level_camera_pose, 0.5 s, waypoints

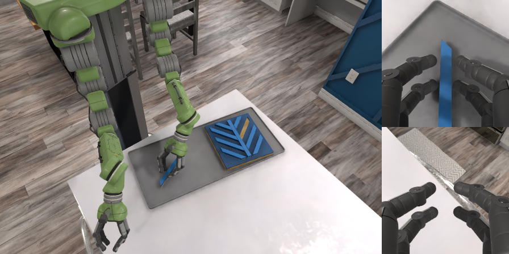R -257 991 252, -6 67 -74, -100 0 8, 22, tips 18 -19 147, 18 19 147, -18 18 146, -18 -18 147. L -90 1067 567, -35 74 -58, -86 0 51, 21, tips 18 19 146, 18 -19 147, -18 -18 146, -18 18 146. Base. Camera 1108, 1 80 60, 100 -1 0
R436748313494567426400500508022t500500500i500500500m500500500r500500500 L478767392465574442414500551021t500500500i500500500m500500500r500500500 B500500500

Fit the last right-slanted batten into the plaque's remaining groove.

Rm500501500r500499500 L477767392465574442414500551021m500518493r500482493
